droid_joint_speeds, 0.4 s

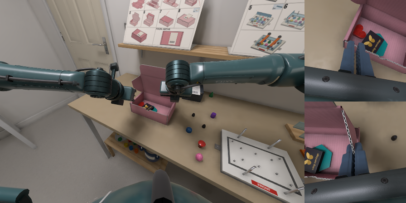R joints 108 24 -99 111 -114 88 -85, 505 -70 139, 62 -14 -77, -14 -99 6, 2. L joints 115 48 -110 128 56 -66 81, 491 139 138, 71 -12 -69, -17 -98 -1, 6. Torso joints 251. Base. Camera 115 6 412, 78 5 -62, 7 -100 0

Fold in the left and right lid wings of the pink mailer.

[0.00, 0.00, 0.14, -0.33, 0.40, -0.01, -0.39, 1.00, -0.06, -0.53, 0.07, -1.00, 1.46, -0.28, -0.94, 1.00, -0.001, 0.000, 0.000, 0.000]
